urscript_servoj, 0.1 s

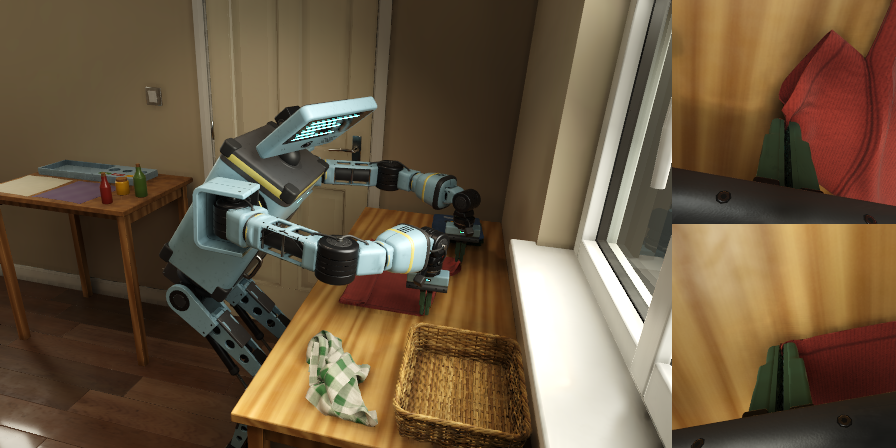R joints 120 25 -92 80 87 -86 -36, 594 -129 791, 0 0 -100, -100 -2 0, 2. L joints 121 23 -93 54 91 -86 120, 677 227 803, 0 1 -100, -100 1 0, 2. Torso joints 311. Base. Camera 641 -1340 1508, -23 90 -37, 97 26 3
servoj([2.0864, 0.4298, -1.6092, 1.3898, 1.5222, -1.4940, -0.6282]) # right
rq_move(249) # right
servoj([2.1199, 0.4049, -1.6301, 0.9392, 1.5814, -1.4957, 2.0971]) # left
rq_move(249) # left
set_torso([0.311])
set_base([0.000, 0.000, 0.0000])

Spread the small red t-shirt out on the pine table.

servoj([2.0930, 0.4365, -1.6073, 1.4075, 1.5186, -1.4991, -0.6171]) # right
rq_move(255) # right
servoj([2.1406, 0.4343, -1.6181, 1.0001, 1.5813, -1.5137, 2.1284]) # left
rq_move(255) # left
set_base([0.000, 0.000, 0.0001])
